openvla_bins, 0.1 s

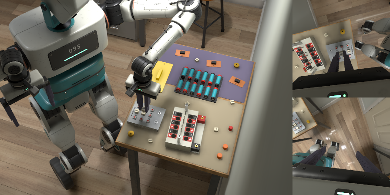R -390 51 1334, 2 60 80, -80 48 -35, 128. L -9 42 1584, 2 59 80, -91 -32 26, 17. Base. Camera 1384, -2 -60 -80

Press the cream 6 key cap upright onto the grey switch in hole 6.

128 128 128 128 128 128 255 126 130 128 128 125 124 0 128 128 128
